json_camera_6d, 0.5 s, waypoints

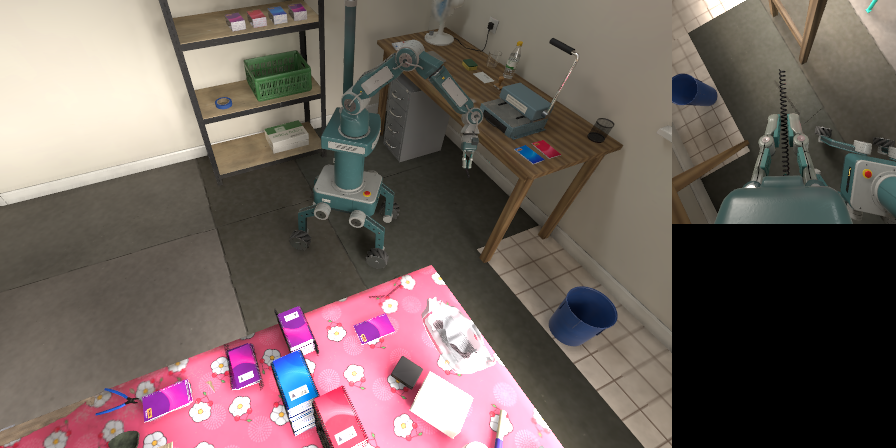R 560 -250 1605, -4 98 20, -100 -5 4, 7. Base. Camera 1990, 1 -65 -76
{"arm": {"position": [0.560, -0.250, 1.605], "rotation": [-0.048, 0.198, -0.979, -0.998, -0.050, 0.038], "gripper": 0.007}, "base": [0.000, 0.000, 0.000]}

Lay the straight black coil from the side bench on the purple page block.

{"arm": {"position": [0.561, -0.251, 1.606], "rotation": [-0.047, 0.196, -0.980, -0.998, -0.051, 0.038], "gripper": 0.000}, "base": [0.055, -0.040, -0.138]}
